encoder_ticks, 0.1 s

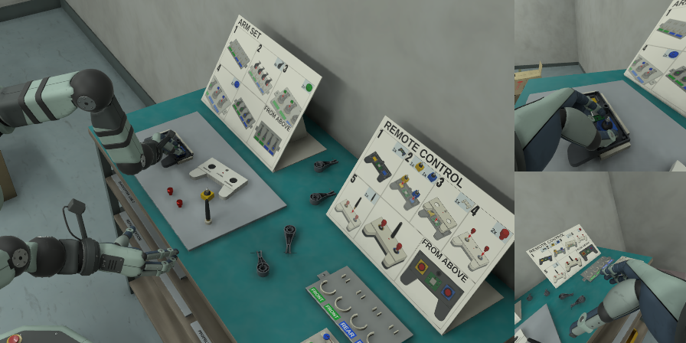R joints 144 58 45 134 28 28 34, 511 -129 263, 41 82 -40, 86 -50 -13, 81, tips 13 -10 103, 18 89 104, 3 90 105, -11 90 102. L joints 115 -6 -5 110 53 5 146, 477 427 42, 65 43 -63, 54 -84 0, 16, tips 13 -19 104, 13 -60 105, 6 -36 60, -8 -34 53. Torso joints 686. Base. Camera 715 -875 1099, -1 75 -66, 100 1 0
3688,2703,2564,3576,2371,2369,2438,81,13,-10,103,18,89,104,3,90,105,-11,90,102,3358,1978,1997,3301,2647,2107,3704,16,13,-19,104,13,-60,105,6,-36,60,-8,-34,53,686,0,0,2048

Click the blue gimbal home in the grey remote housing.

3688,2703,2564,3576,2371,2369,2438,81,13,-10,103,18,89,104,3,90,105,-11,90,102,3357,1978,1996,3301,2647,2106,3704,14,13,-22,104,13,-57,105,5,-37,62,-8,-34,55,686,0,0,2048
